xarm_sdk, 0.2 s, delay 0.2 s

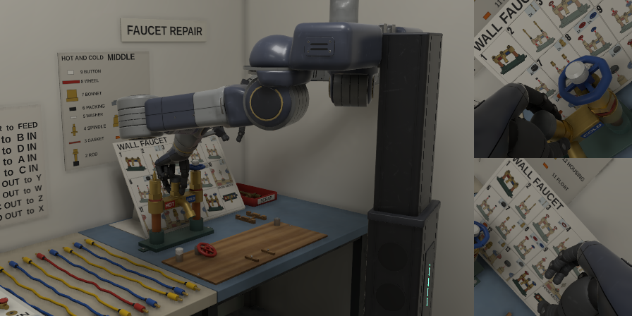R 491 -304 1092, 0 0 -100, 100 4 0, 30, tips 15 24 124, 24 69 125, 7 69 125, -10 40 66, -22 39 60. L 541 -79 970, 0 0 -100, -96 29 0, 22, tips 20 -28 124, 23 -67 125, 5 -65 124, -10 -42 56, -22 -42 51. Base. Camera -394 1159 1380, 50 -84 -20, -86 -51 0
right.set_servo_cartesian([491.0, -303.7, 1091.6, 179.8, -0.2, 92.3])
right.set_gripper_position(263)
right.move_thumb(15.1, 24.4, 124.2)
right.move_index(23.8, 68.9, 124.9)
right.move_middle(6.7, 69.2, 125.1)
right.move_ring(-10.3, 40.0, 65.8)
right.move_little(-21.6, 39.2, 59.9)
left.set_servo_cartesian([541.2, -79.5, 969.8, 179.9, 0.1, -106.8])
left.set_gripper_position(198)
left.move_thumb(20.2, -28.5, 123.8)
left.move_index(23.4, -66.8, 125.1)
left.move_middle(5.1, -64.8, 124.1)
left.move_ring(-9.9, -42.3, 56.0)
left.move_little(-21.9, -42.1, 50.8)
base.move(0.0, 0.0, 0.0)

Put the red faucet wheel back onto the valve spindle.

right.set_servo_cartesian([491.2, -303.9, 1091.4, 179.8, -0.2, 92.3])
right.move_thumb(15.0, 24.5, 124.3)
right.move_index(23.7, 68.4, 124.9)
right.move_ring(-10.4, 40.2, 65.4)
right.move_little(-21.1, 39.6, 59.2)
left.set_servo_cartesian([541.6, -80.6, 969.9, 179.9, 0.1, -133.4])
left.set_gripper_position(54)
left.move_thumb(15.6, -60.6, 109.7)
left.move_index(21.4, -49.4, 119.0)
left.move_middle(5.9, -50.1, 117.3)
left.move_ring(-10.2, -43.5, 55.4)
left.move_little(-21.6, -42.1, 50.6)
base.move(0.1, 0.0, 0.0)
